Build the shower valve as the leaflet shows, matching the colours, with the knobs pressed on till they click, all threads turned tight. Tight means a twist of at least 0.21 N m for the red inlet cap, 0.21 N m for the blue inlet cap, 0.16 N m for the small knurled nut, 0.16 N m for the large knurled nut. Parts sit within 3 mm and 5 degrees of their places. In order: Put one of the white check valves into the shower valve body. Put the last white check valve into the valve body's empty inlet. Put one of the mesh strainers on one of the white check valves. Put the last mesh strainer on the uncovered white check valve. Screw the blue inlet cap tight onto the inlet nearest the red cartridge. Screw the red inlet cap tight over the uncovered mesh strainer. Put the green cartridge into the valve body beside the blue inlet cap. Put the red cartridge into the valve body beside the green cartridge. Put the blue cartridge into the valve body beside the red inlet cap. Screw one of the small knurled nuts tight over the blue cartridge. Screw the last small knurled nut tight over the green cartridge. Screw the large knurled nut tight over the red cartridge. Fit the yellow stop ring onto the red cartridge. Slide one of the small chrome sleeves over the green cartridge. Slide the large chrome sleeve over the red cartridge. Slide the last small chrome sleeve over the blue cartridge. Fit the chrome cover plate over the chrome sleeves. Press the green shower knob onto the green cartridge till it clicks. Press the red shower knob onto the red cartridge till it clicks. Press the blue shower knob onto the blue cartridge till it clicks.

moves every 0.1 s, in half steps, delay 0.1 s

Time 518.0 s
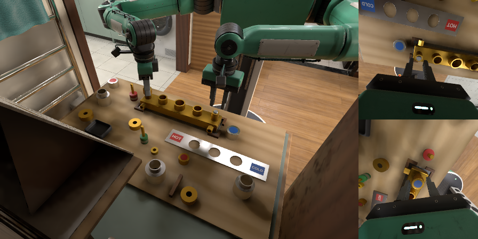C544 R471624407499600500463500593043e428581489 L533616377501600500409501542026e625556369

R502498500500388502500
R502498502502388502500
R502498502502388500500
R504498501502386500500
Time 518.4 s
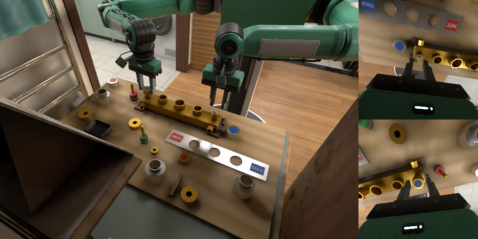C544 R471624407499600500405499532043e428581489 L533616377501600500409501542026e625555369

R502498500502386502500
R502498502500388502500e501492496
R502496502500388500500
R502496502500386500500
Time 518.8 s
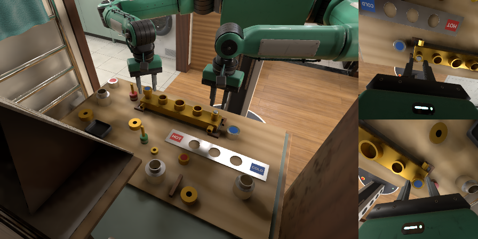C544 R471624407499600500415499448043e428580490 L533616377501600500409501542026e625555369

R504498501500386502500
R504498501500388502500
R502498500502388502500
R502498502502386502500e501496494
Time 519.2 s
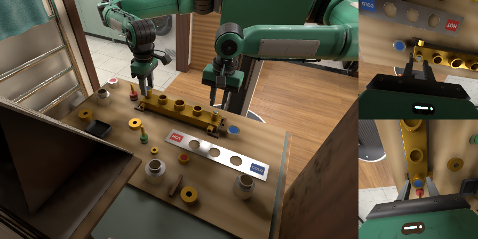C544 R471624407499600500485500401043e428580489 L533616377501600500409501542026e625555369

R502498502500386502500
R502498502500388500500
R502498500502398500500
R502498500500412502500
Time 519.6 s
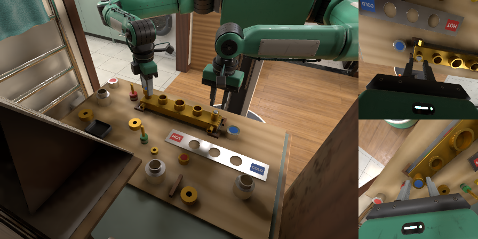C544 R471624407499600500566501425043e428580489 L533616377501600500409501542026e625555369

R502498500500446500500
hold
hold
hold
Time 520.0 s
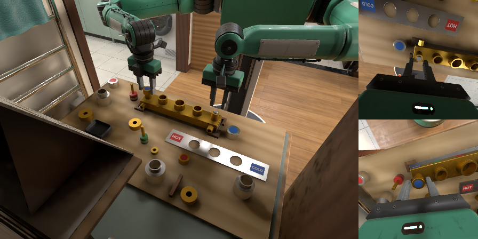C544 R471624407499600501587501450043e428580489 L533616377501600500409501542026e625555369

R504496503500504502477
R504496503500514502500
R502498500498542500500
R502498500498574500500e498496502
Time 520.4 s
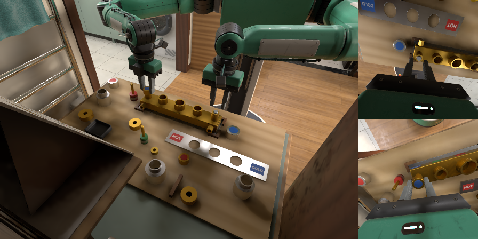C544 R471624407499600500582501442032e428580489 L533616377501600500409501542026e625555369

R502498502498594500500
R502498502498602500500
R502498502500604500500
R502498502500606500500
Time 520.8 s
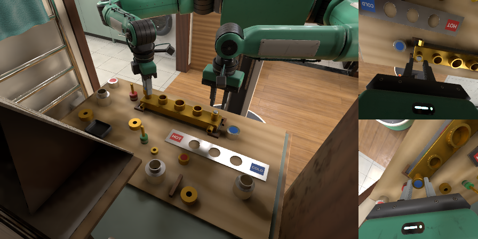C544 R471624407499600500523500403032e428580489 L533616377501600500409501542026e625555369

R502498502500606500500
R502498502500606500500
R502498502500606500500
R502498502500606500500e501500496
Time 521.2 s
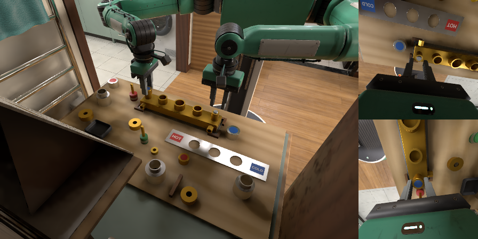C544 R471624407499600500444500417032e428581489 L533616377501600500409501542026e625555369

R502498502500606500500
R502498502500606500500
R502498502500606500500
R501498504500606500500
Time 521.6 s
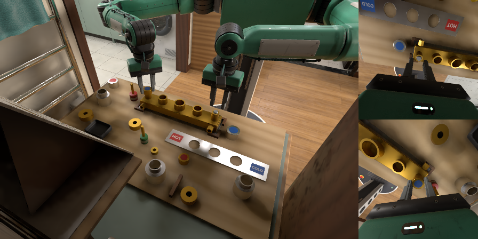C544 R471624407500600500401500484032e428581489 L533616377501600500409501542026e625555369

R501498504500606500500e500500498
R501498504500606500500
R502498502500606502500
R502498502502606502500
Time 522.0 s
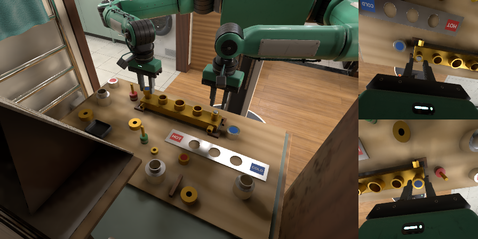C544 R471624407500600499421500561032e428581490 L533616377501600500409501542026e625555369

R502498502500608500500
R504498503500608500500
R504498503500606500500e501500492
R504498503500602500500
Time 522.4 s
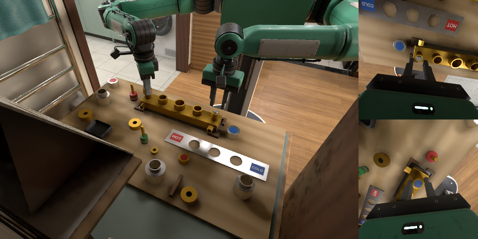C544 R471624407499600499491501600032e428582489 L533616377501600500409501542026e625555369

R504498503500596498500
R502498502500584498500
R502498502500550500500
R502498502500516500500
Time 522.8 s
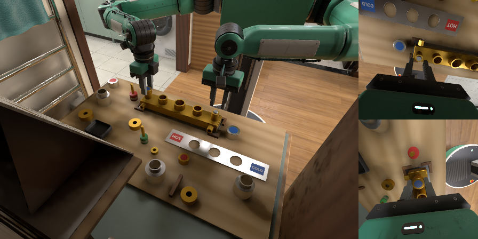C544 R471624407499600499555501584032e429583489 L533616377501600500409501542026e625555369

hold
hold
R502498500502464500511
R504498501502424500500
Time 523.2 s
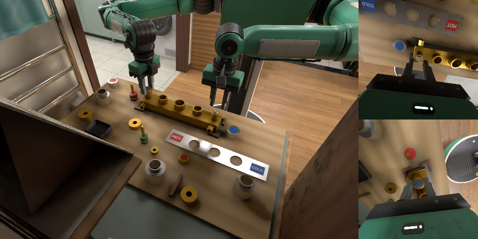C544 R471624407499600500554501584032e429583489 L533616377501600500409501542026e625555369

R504498501502404500500
R502498502500396502500e501492496
R502498502500392502500
R502496502502390500500
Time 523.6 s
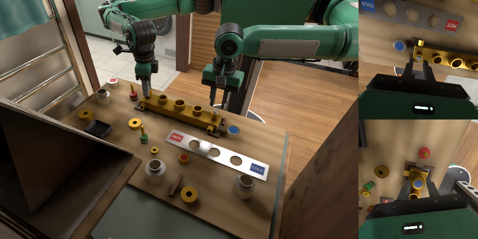C544 R471625407499600500482500598043e428582489 L533616377501600500409501542026e625555369

R502498500502392500500
R502498500500392500500
R504498503500392502500
R504496503502392502500e499492496
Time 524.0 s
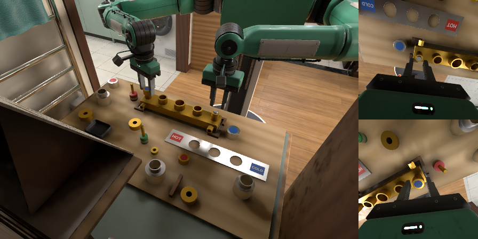C544 R471625407500600500415500552043e428582490 L533616377501600500409501542026e625555369

R502498500502392502500
R500498500500392500500
R502498502502390500500
R502498502502390502500
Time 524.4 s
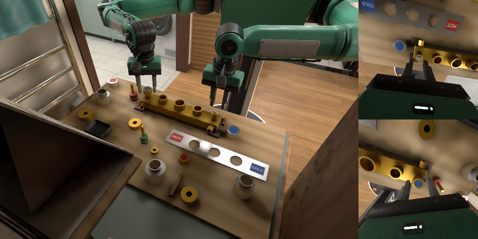C544 R471625407500600500404500472043e428580489 L533616377501600500409501542026e625555369

R504498501500392502500
R504498501500392502500
R502496502500392502500
R502498502502392500500e498492500
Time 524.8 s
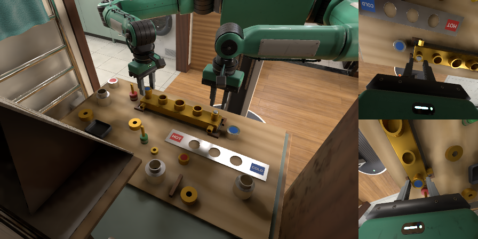C544 R471625407499600500457499410043e428581489 L533616377501600500409501542026e625555369

R502498500502392500500
R502496500500392502500
R504498503500392502500
R502498502500394500500
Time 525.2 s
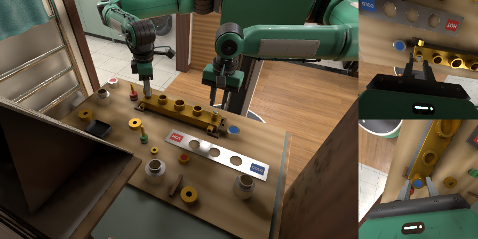C544 R471624407499600500538500408043e428579489 L533616377501600500409501542026e625555369

R502498500500400500500
R502498500500416502500
R504498501500450502500
R502498502500484500500
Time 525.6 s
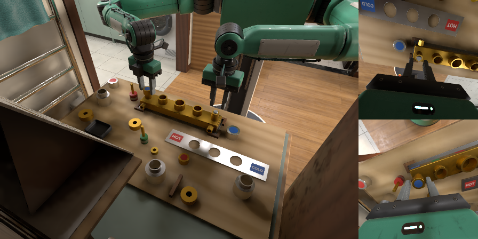C544 R471625407499600500588501453043e428580489 L533616377501600500409501542026e625555369

R502496502500498500500
hold
R502498500500500500477
R502498500500504500500
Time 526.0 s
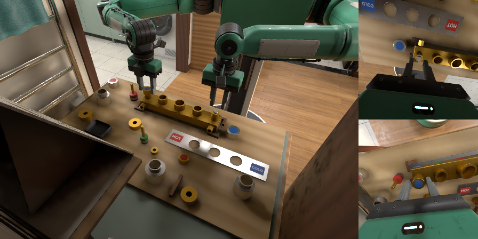C544 R471624407499600500590501456042e428579489 L533616377501600500409501542026e625555369

R502498502500514500500
R502498502500542500500
R502498502500572500500e501498496
R502498502500592500500
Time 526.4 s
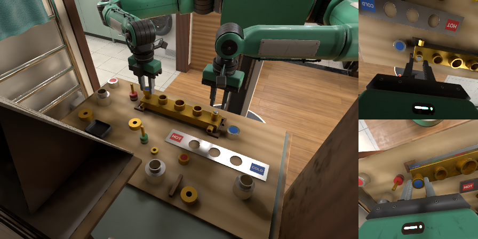C544 R471624407500600500577500436032e428579490 L533616377501600500409501542026e625555369

R502498502500602500500
R502498502500604500500
R502498502500606500500
R502498502502606500500
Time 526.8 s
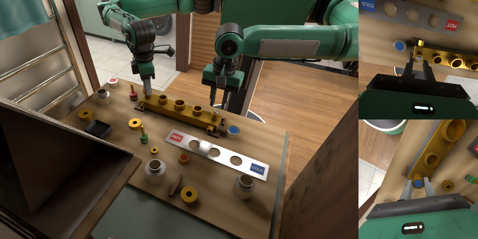C544 R471625407500600499510499400032e428580490 L533616377501600500409501542026e625555369

R502498502502606500500e502502490
R502498502500606500500
R502498502500606500500
R502498502500606500500
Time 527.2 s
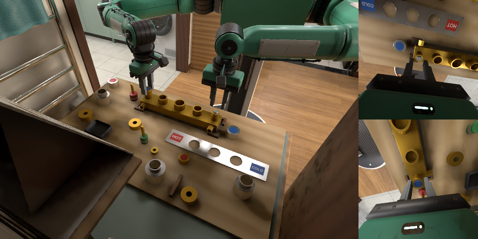C544 R471625407499600500434499425032e428581489 L533616377501600500409501542026e625555369

R502498502500606500500
R502498502500604500500e501502496
R502498502498606500500
R502498502498606500500
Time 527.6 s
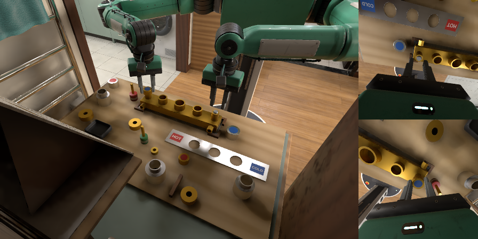C544 R471625407499600500400499497032e428581489 L533616377501600500409501542026e625555369

R502498502500606500500
R502498502500606500500
R502498502500604500500e501500494
R502498502500604500500
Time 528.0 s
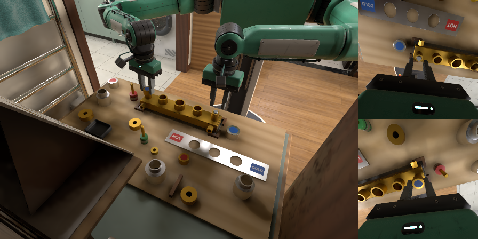C544 R471625407500600500429500570032e428582490 L533616377501600500409501542026e625555369

R502498502500606500500
R502498502500606500500
R502498502500604500500
R502498502502598500500
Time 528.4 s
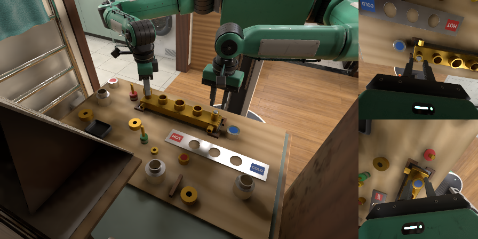C544 R471625407500600499502501600032e429583490 L533616377501600500409501542026e625555369

R502498502502584500500e502500490
R502498502500550500500
hold
hold
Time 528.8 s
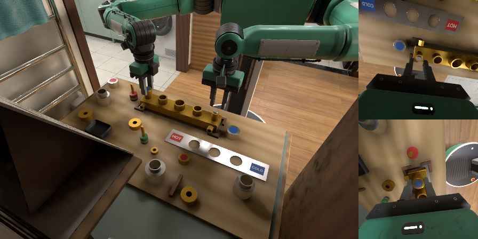C544 R471625407499600500550501587032e428582489 L533616377501600500409501542026e625555369

hold
R502498502502462502511
R502498502502422502500
R502498500500400500500
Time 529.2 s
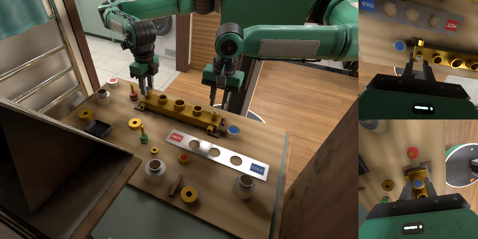C544 R471625407499600500532500595043e429582489 L533616377501600500409501542026e625555369

R504498501500392500500
R504498501502390502500
R502498500502388502500e498494498
R502496500502388500500
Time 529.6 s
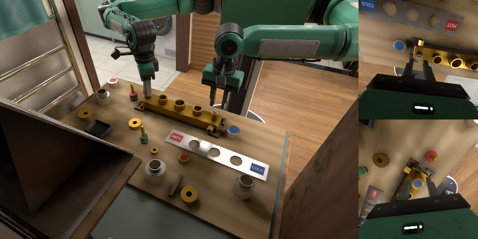C544 R471625407499600500452499588043e428582489 L533616377501600500409501542026e625555369

R502496502502388500500
R502498502500388500500
R502498502500388502500
R502498502502388502500
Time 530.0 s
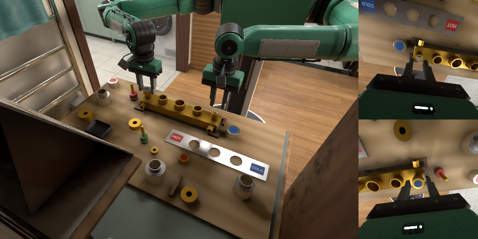C544 R471625407500600500402500520043e428581490 L533616377501600500409501542026e625555369

R504498501502390502500e498494498
R504498501500388500500
R502496500500388500500
R502498502502388502500
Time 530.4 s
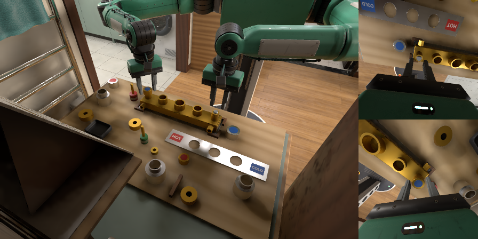C544 R471625407500600500421500438043e428580490 L533616377501600500409501542026e625555369

R502498502502388502500
R502498500500390502500
R502498500500390500500
R502498502502388500500e498492498
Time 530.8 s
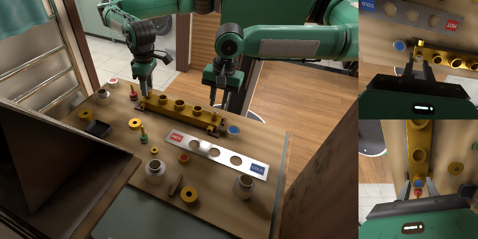C544 R471625407499600500496500400043e428580489 L533616377501600500409501542026e625555369

R502496500500388502500
R504496501500388502500
R504498503502390500500
R502498502502398500500
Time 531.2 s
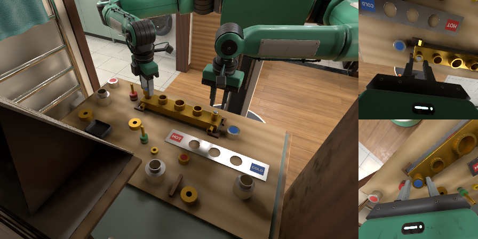C544 R471625407499600500573501432043e428579489 L533616377501600500409501542026e625555369

R502498502500412500500
R502498500498448500500
hold
R502498502500498502500
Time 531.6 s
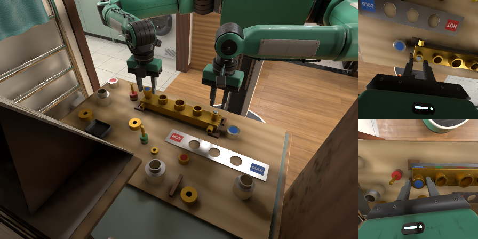C544 R471625407500600500598500478043e428579490 L533616377501600500409501542026e625555369

hold
hold
R504498501500506500477
R504498501500516500500
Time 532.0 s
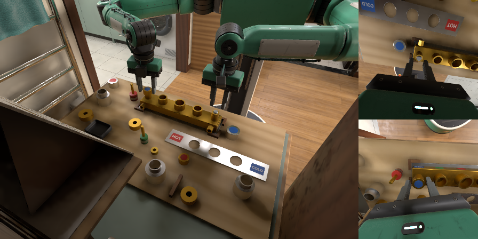C544 R471625407499600500597501477043e428579489 L533616377501600500409501542026e625555369

R502498500500544500500
R502498500500576500500
R502498500498598500500e500498498
R502498502498608500500
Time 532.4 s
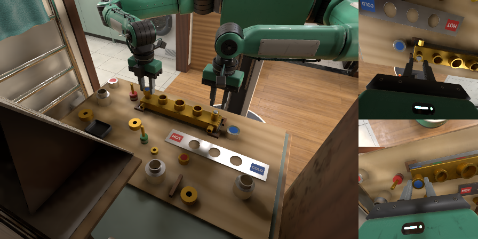C544 R471625407499600500579501439032e428579489 L533616377501600500409501542026e625555369

R502498502500612500500
R502498502500612500500
R502498502500612500500
R502498502500612500500
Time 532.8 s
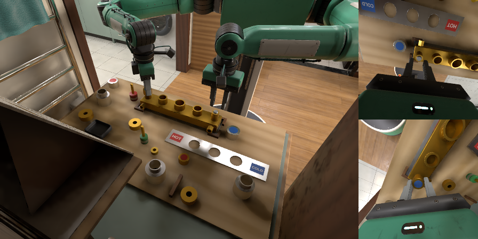C544 R471625407500600500505500400032e428580490 L533616377501600500409501542026e625555369

R502498502500612500500e501500494
R502496502500612500500
R502496502500612500500
R502496502500612500500
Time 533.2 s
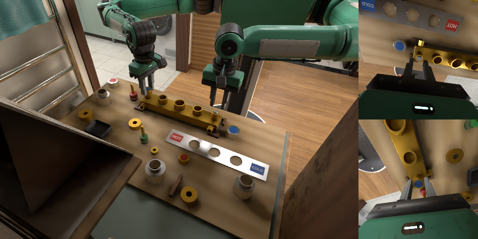C544 R471625407499600500428499431032e428581489 L533616377501600500409501542026e625555369

R502496502500614500500
R502496502500614500500
R501496504498612500500e500498500
R501496504498612500500
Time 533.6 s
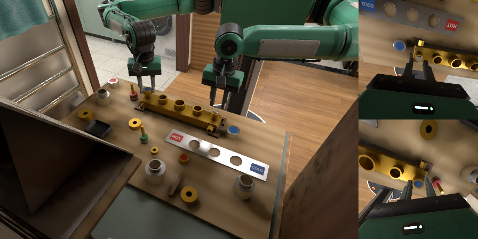C544 R471625407500600500401500511032e428581490 L533616377501600500409501542026e625555369

R501496504500612500500
R502496502500612500500
R504496503500612500500
R504496503500610500500
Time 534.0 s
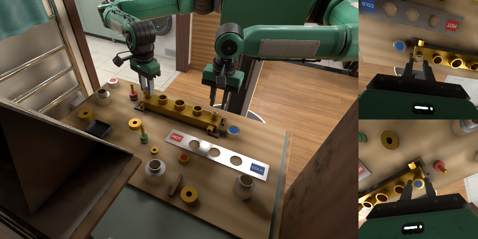C544 R471625407499600499444500583032e428582490 L533616377501600500409501542026e625555369

R504496503500602500500
R504496503500590500500e501498492
R504496503502554500500
hold
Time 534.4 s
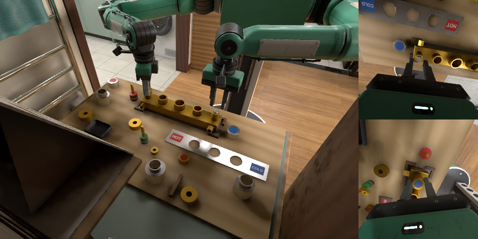C544 R471625407499600500511501599032e428582489 L533616377501600500409501542026e625555369

R502496502500504500500
hold
R502496502500502500510
hold
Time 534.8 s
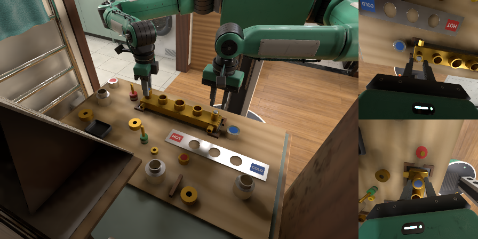C544 R471625407499600500514500599034e428582489 L533616377501600500409501542026e625555369

hold
hold
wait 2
R504480499500482500500 L521498508
R507464493500462500506 L546498516
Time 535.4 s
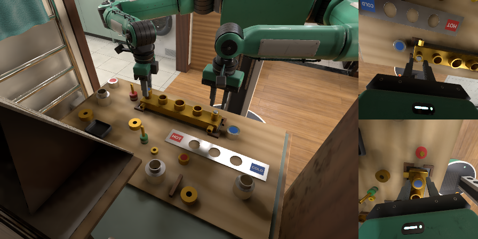C544 R471625407499600500513500599042e428582489 L534616377501600500409501542026e627555369

R516462476500446500500 L577498524
R526470458500436500500 L602498532
R536488433500432500500 L619500537500500500500e602492495
R545508414500432500500 L627500540e613492501
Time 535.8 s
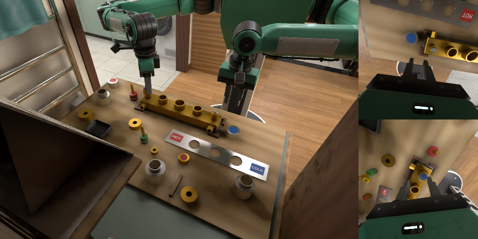C544 R475618399500600500470500595048e431583476 L552616383501600499409501542026e646554367

R551518403498432502500 L629498543e612496509
R554522402498432502500 L627498542e615500516
R554526400500430500500 L621500541e614504522
R554526398500430500500 L611500538e603504528
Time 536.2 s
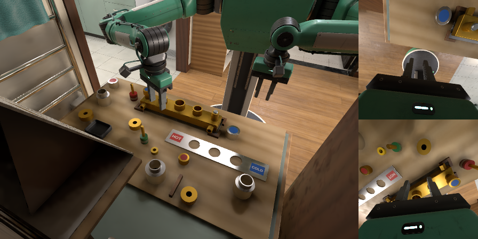C544 R486622378500600500426500567048e440588454 L580616392500600499409501542026e672554370

R554526398498432500500 L592500530e586500529
R554526400496432501500 L571498523e569504526
R548524409498432502500 L548498516e550508519
R542522420498432500500 L529500511e531504511
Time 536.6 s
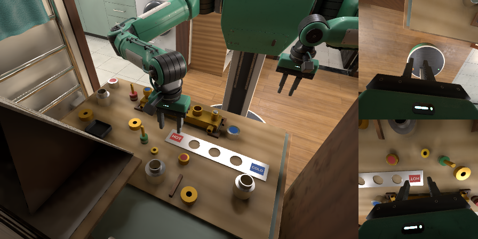C544 R498628355500600500402500519048e454588434 L598616397500600499409501542026e688554375

R534516435498430500500 L513500506
R525512450498434502500
R516508466498448502500
R509504481498464500500
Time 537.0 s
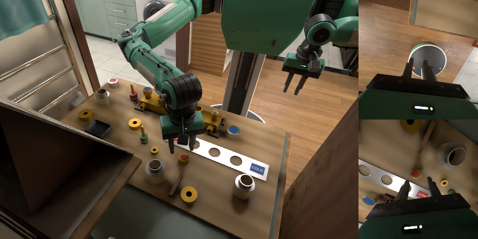C544 R505632342500600501405501469048e464587425 L601617398501600500409501542026e690554376

R503500492498482500500
hold
hold
hold
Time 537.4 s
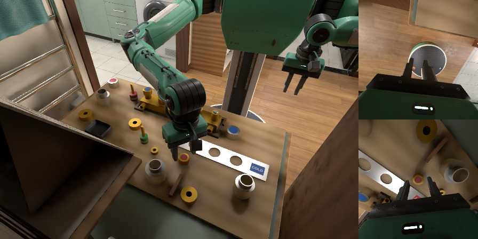C544 R506633340500600500409500458048e465587424 L601617398501600500409501542026e690554376

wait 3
R497500504 L499498504
hold
L498498502
hold
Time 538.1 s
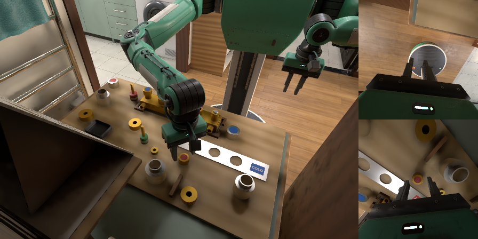C544 R505633340500600500409500458048e464587424 L600617398501600500409501542026e689554376

hold
R502510502
R503524505
R503524505e502504498
